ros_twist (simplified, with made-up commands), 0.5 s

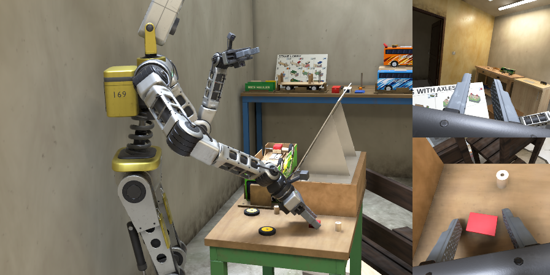R 541 -396 18, 69 -2 -73, -4 -100 0, 62. L 410 96 505, 53 -82 22, -83 -55 -7, 31. Base. Camera 201 -2053 665, 1 98 -22, 100 -2 -4

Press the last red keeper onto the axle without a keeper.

right_twist: {linear: {x: 0.003, y: 0.001, z: -0.003}, angular: {x: 0.06, y: 0.25, z: -0.66}}
right_gripper: {position: 0.062}
left_twist: {linear: {x: 0.000, y: 0.000, z: 0.000}, angular: {x: 0.00, y: 0.00, z: 0.00}}
left_gripper: {position: 0.031}
cmd_vel: {linear: {x: 0.000, y: 0.000}, angular: {z: 0.000}}
